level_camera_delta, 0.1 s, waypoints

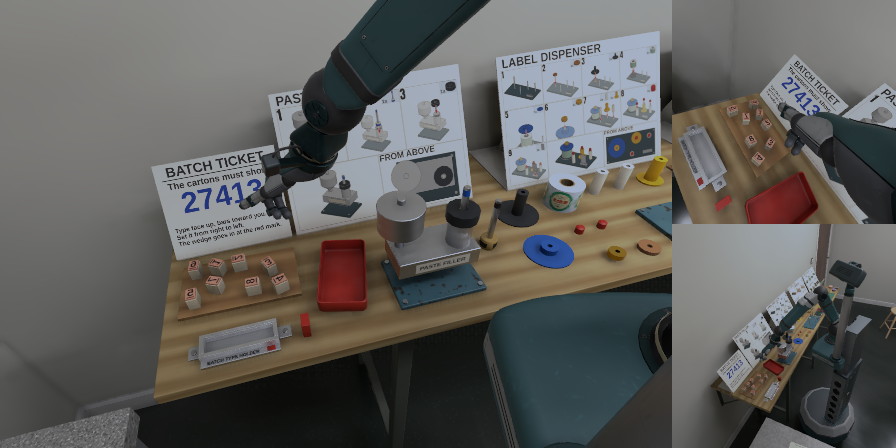R -105 404 455, -5 96 -27, -58 19 79, 0, tips 64 96 80, 23 70 100, 5 72 105. Camera 576, -5 66 75, 100 7 0

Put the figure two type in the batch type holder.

R500516500501500500500i500500500m500500500
